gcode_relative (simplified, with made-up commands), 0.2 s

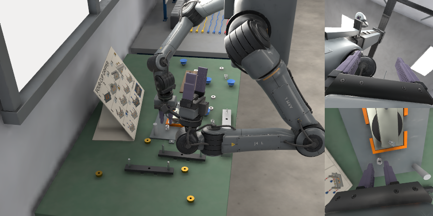R 372 -161 61, -1 0 -100, -100 0 1, 28. L 176 294 574, -10 -30 95, 20 93 32, 94. Base. Camera 36 1362 1191, 19 -81 -56, -98 -20 -4

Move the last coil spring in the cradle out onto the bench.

T1 G91 G1 X0.2 Y0.0 Z-7.3
